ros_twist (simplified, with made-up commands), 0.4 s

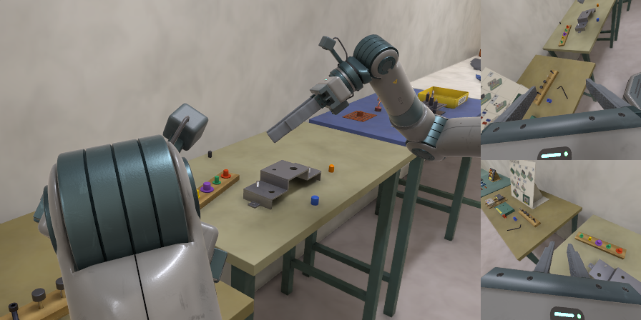R 629 -22 234, 51 60 -62, 62 -75 -22, 33. L 460 464 261, 63 -47 -62, -75 -57 -33, 128. Base. Camera 103 716 544, 59 -71 -38, -76 -65 2

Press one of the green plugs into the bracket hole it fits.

right_twist: {linear: {x: 0.188, y: 0.051, z: -0.131}, angular: {x: -0.17, y: -0.10, z: -0.09}}
right_gripper: {position: 0.033}
left_twist: {linear: {x: 0.000, y: 0.000, z: 0.000}, angular: {x: 0.00, y: 0.00, z: 0.00}}
left_gripper: {position: 0.128}
cmd_vel: {linear: {x: 0.000, y: 0.000}, angular: {z: 0.000}}
